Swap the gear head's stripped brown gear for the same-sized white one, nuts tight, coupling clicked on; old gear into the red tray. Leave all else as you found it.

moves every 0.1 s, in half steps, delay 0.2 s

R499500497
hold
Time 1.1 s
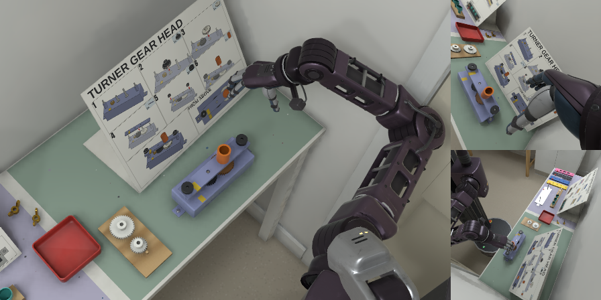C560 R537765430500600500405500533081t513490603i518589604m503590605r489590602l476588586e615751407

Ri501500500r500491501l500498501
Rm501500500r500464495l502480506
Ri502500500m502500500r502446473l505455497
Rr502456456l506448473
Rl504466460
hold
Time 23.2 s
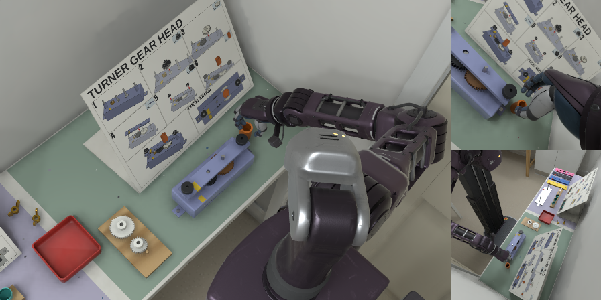C560 R539804436500600500419500558028t512519604i520560605m505560605r491533556l482533550e604726389

R505500450
R488498439
R466500438
R448500439
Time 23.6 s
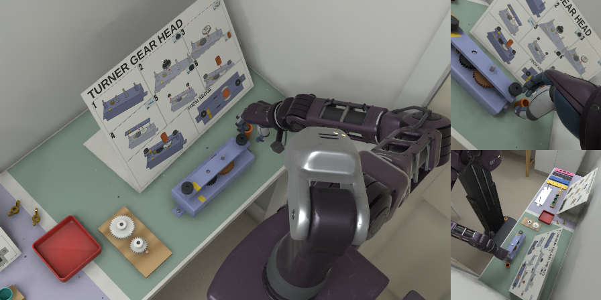C560 R541804432500600501419500559030t513519604i519562605m505560605r491533556l482533550e607725387

R445502455i501486499m501496500
R451500489i500495500m501490499
R466500526i500499500m501497500
R483500551i500502500
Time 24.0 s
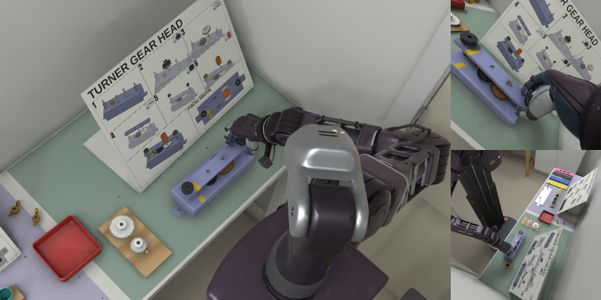C560 R533804423500600500419500559030t513519604i520560605m505563605r491533556l482533550e606732381

R508500560
R529498556
R547496545t495502500
R556498533
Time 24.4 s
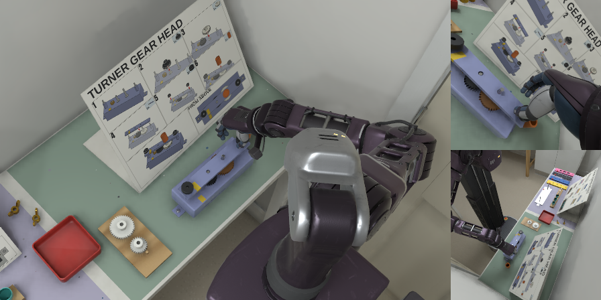C560 R529804430500600499419500558030t518517605i520560605m506560605r491533556l482533550e601733386

R551500511t482510499
R534502474t493506499
R509498447t499501500
R486496435t502500500
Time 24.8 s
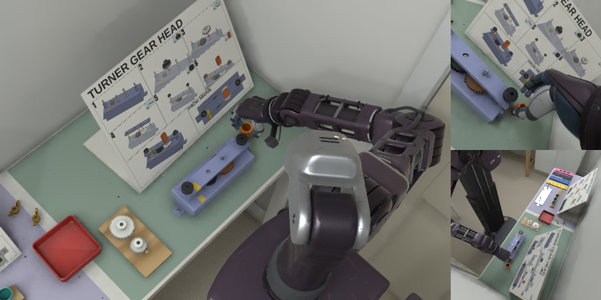C560 R539804436500600500419500559030t513518605i520560605m506560605r491533556l482533550e604726389

R466500438
R450500441i502490499
R447500457i501486499m501495499
R451498491i500495500m501490498
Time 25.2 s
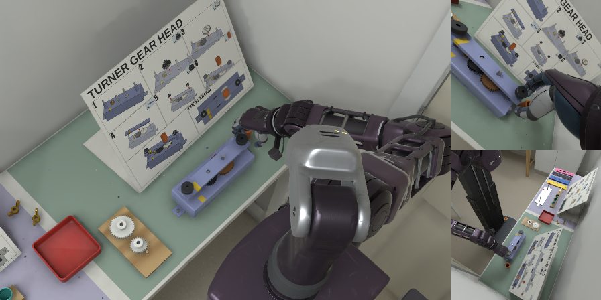C560 R538804428500600501419499559036t512519604i519570606m504565606r491533556l482533550e608728383

R466500526i500500501m500497499
R485502549
R508500558i500502500m500501500
R529498556
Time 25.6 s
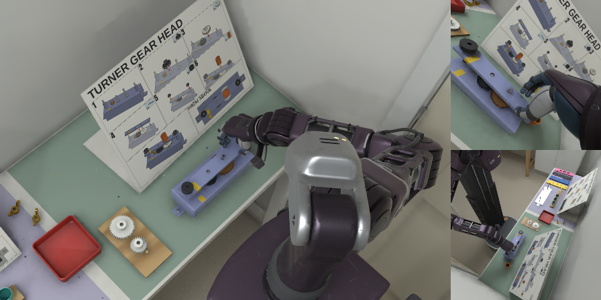C560 R530804424500600500419500559027t512519604i520558605m506559605r491533556l482533550e603734382

R547496547
R558498533t490503500
R551500511t487509500
R535504476t494506499
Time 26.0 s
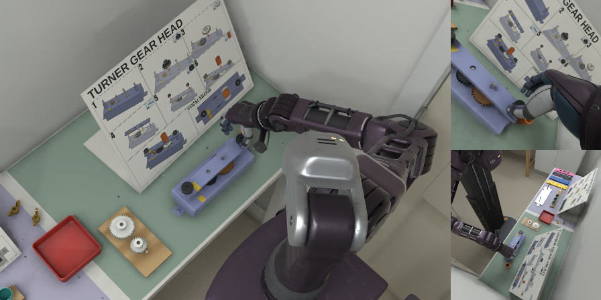C560 R533804433500600500419500559038t526510604i520560605m505560605r491533556l482533550e602730388

R509498449t497502500
R486496435t499500500
R466498438
R450500441i502490499
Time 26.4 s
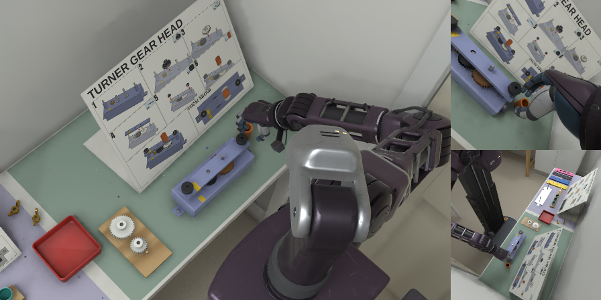C560 R541804432500600500419500558029t512519604i520561605m505560605r491533556l482533550e607726386

R447500457i501486499m501495499
R451500489i500495499m501490498
R466500526i500499500m500497499
R483502551i500502500m500499500
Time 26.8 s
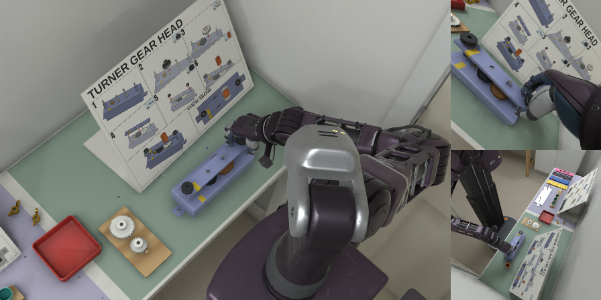C560 R533804423500600500419500559030t512519604i520560605m505563606r491533556l482533550e606733381

R508500560
R529498556
R547496545m500501500
R558498533t490504500
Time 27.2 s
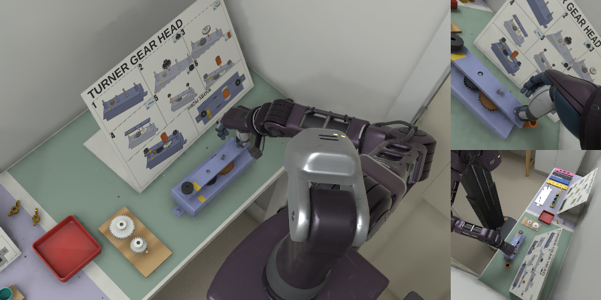C560 R529804430500600499419500558031t517516605i520559605m505560605r491533556l482533550e601733385

R551498509t487511499
R534502474t494506499
R509498447t498502500
R486498435
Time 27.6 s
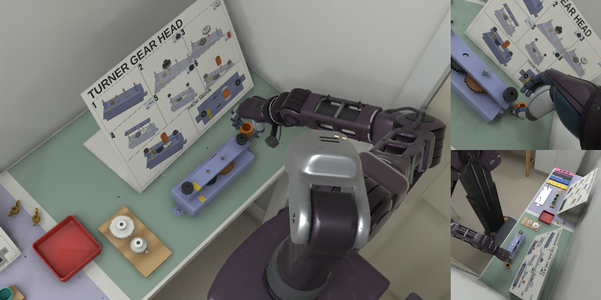C560 R539804436500600500419500559030t514517605i520560605m505560605r491533556l482533550e604726388

R466500438t501499500
R450500441t501499500i501491499
R450502461i500488499m501494499
R454500495i500496500m500490499
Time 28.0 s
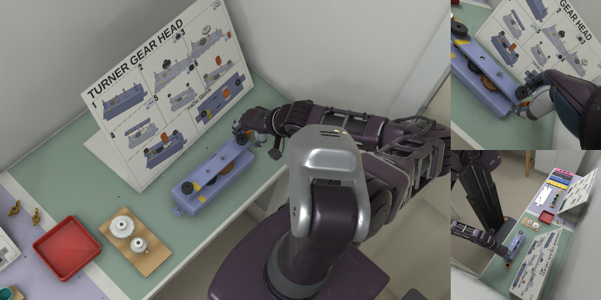C560 R538803428499600501419499559036t512519604i520569606m504566606r491533556l482533550e608729383

R466500526i501500500m500497499
R483500549m500499500
R508500558m500501500
R529498556
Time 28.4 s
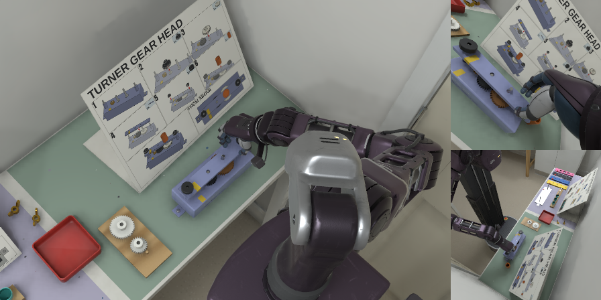C560 R530804424500600500419500559028t513518604i520559605m505559605r491533556l482533550e603735382

R547498545
R556498533t488504500
R534502504t487512499
R494504464t496505499
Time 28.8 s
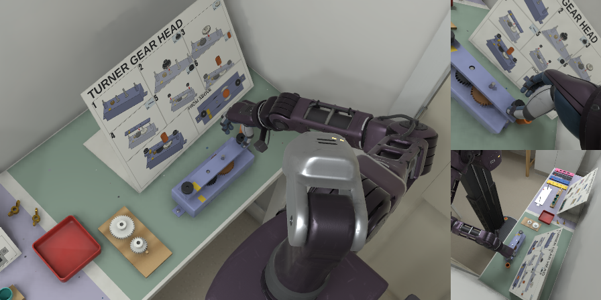C560 R534803433500600500419500559039t523508605i520560605m505560605r491533556l482533550e602730387

R471500450t500501500
R476498465
R491498487
hold
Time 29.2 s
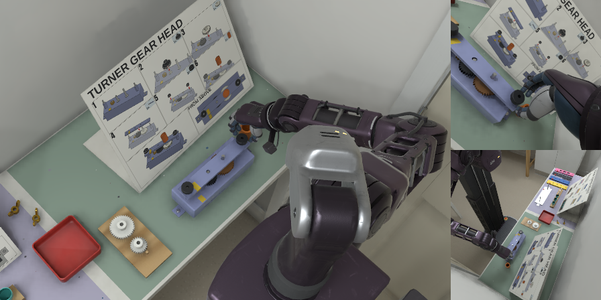C560 R536804431500600500419500558028t511519604i520560605m505560605r491533556l482533550e605730385

hold
hold
R502500502
R515500523
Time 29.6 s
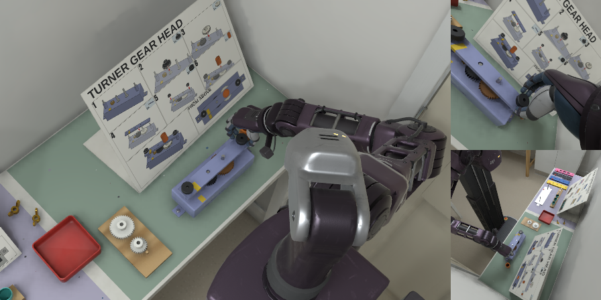C560 R535804429500600500419500558029t512519604i520560605m505560605r491533556l482533550e605730385

R532500540
R533498522
R523498481
R499498446
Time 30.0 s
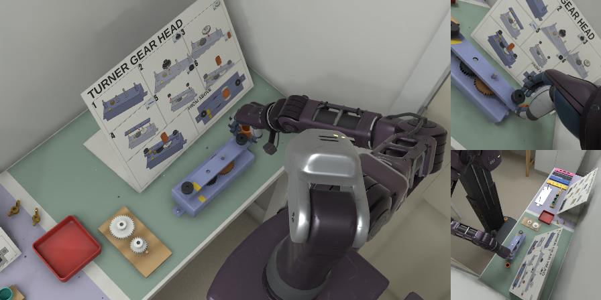C560 R538804433500600500419500558029t512519604i520560605m505560605r491533556l482533550e605728387

R478498437
R458502438
R451502451i500487499
R451500479m501489499
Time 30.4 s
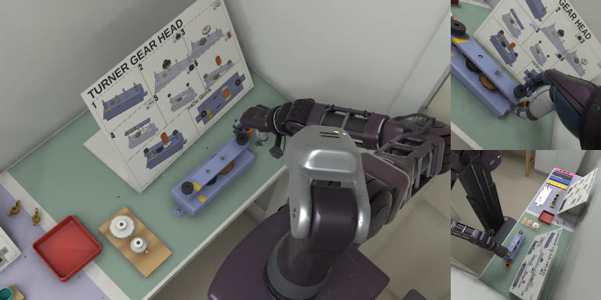C560 R539803429499600501419499559036t512519604i520571606m505562605r491533556l482533550e608728384

R457500511i500499500m500494499
R474500540m500499500
R495500554
R520498559
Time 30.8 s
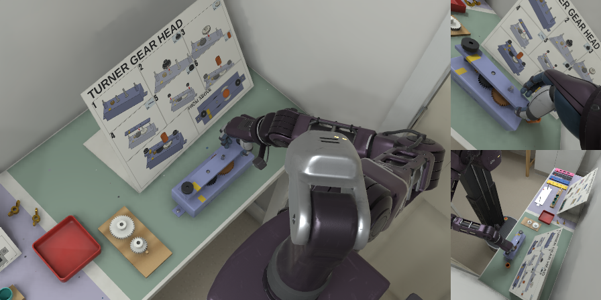C560 R530804424500600500419500559028t512518604i520558605m505559605r491533556l482533550e604735381

R537498552
R554498539
R557500523t487506500
R541502489t490510499
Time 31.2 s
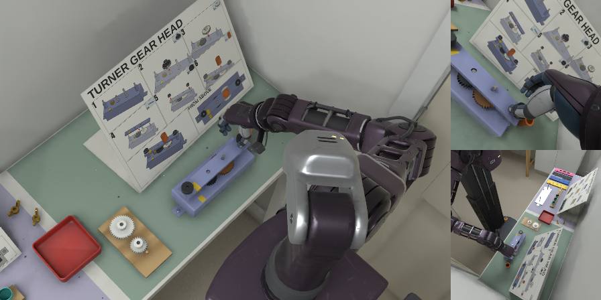C560 R532804432500600499419500559034t527513604i520559605m505560605r491533556l482533550e601731387

R522500461t498503499
R496498438t499500500
R476498435t502499500
R458502438
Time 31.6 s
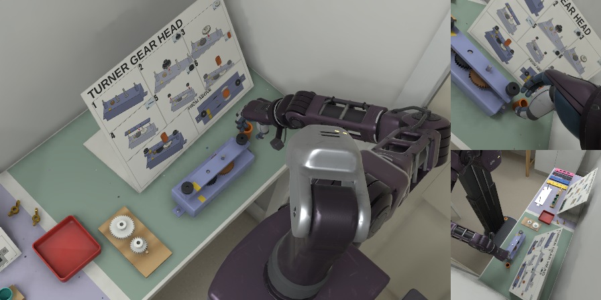C560 R541804433500600500419500559028t511520604i520559605m505560605r491533556l482533550e607726387

R451502451i500488499
R453500479m501490498
R459500511i500499500m500494499
R474500540m500499499
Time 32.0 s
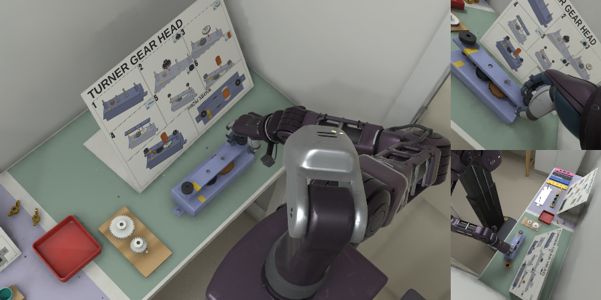C560 R534804424500600500419500559031t513519604i520560605m505564606r491533556l482533550e607732381

R493500557m500501500
R520498559i500501500
R539498552
R554498537t491502500
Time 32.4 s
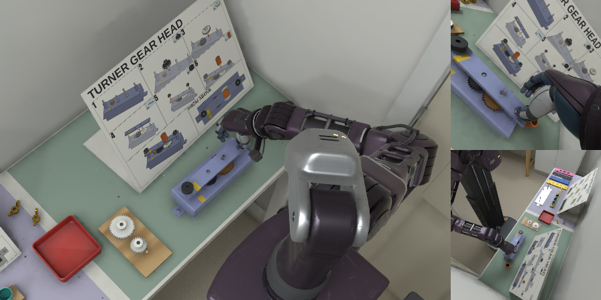C560 R529804429500600500419500558028t513519604i520559605m505559605r491533556l482533550e601734384

R553502523t485505500
R517506485t488510499
R479502455t497503499
R469498454t501500500
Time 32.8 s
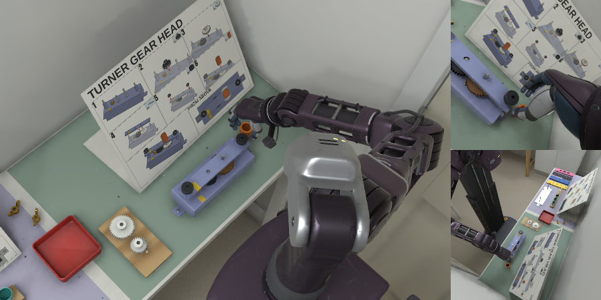C560 R538803435500600500419500559032t514516605i520560605m505560605r491533556l482533550e604728388

hold
hold
hold
hold
